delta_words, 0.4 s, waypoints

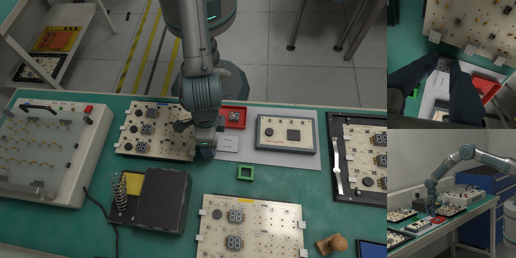R -39 648 293, -1 100 0, 11 0 99, 29. Camera 670, -12 88 46, 99 13 0

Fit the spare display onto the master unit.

R right 4 up 27 away 1 cw 1 close 6
